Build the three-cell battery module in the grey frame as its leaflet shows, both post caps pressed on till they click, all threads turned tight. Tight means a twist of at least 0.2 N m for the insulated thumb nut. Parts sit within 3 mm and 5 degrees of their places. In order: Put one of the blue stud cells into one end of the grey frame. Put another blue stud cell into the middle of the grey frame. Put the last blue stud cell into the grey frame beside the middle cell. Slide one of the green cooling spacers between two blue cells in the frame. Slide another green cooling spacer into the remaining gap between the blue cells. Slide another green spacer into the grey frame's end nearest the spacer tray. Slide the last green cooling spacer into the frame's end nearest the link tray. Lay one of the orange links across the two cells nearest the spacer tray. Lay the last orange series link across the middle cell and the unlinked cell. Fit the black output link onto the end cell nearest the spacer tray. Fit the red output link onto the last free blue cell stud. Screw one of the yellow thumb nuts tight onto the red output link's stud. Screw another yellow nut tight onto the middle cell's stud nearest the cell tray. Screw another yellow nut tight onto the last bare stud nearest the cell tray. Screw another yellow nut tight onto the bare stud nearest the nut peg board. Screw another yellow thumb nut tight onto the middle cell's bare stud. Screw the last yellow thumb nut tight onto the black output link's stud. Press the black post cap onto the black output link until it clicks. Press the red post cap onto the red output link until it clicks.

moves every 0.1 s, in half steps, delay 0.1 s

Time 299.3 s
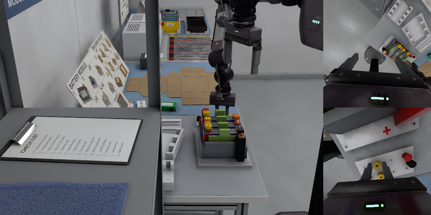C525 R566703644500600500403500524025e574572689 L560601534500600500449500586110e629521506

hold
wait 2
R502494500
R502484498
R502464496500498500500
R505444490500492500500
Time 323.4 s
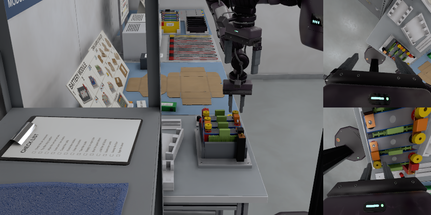C525 R573673605500600500401500489032e561573671 L560601534500600500449500586110e629521506

R502500498500384500500
R502500500500388500483
R504500500500410500500e493486493
R504498500500436500500
R502498498500466500500
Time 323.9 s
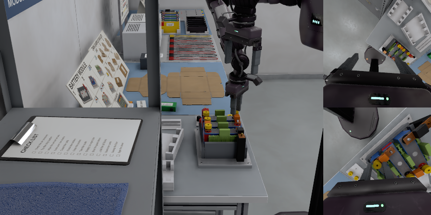C525 R573673605500600500448500415031e560570669 L560601534500600500449500586110e629521506

R502498500500490500500
hold
hold
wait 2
R502498500500550500500
R502498500500598500500
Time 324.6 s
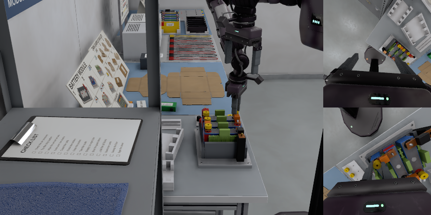C525 R573673605500600500452500412024e560570670 L560601534500600500449500586110e629521506

R502498500500612500500
R502498500502614500500
R504498500502616500500
R504498498500616500500e500504498
R504498498500614500500
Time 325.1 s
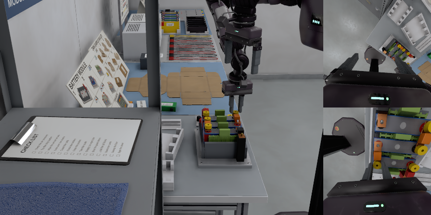C525 R573673605500600500400500508024e561573671 L560601534500600500449500586110e629521506

R504498498500614500500
R504498498500616500500
R504498498500616500500
R504498498500614500500
R504498498500614500500e502506500
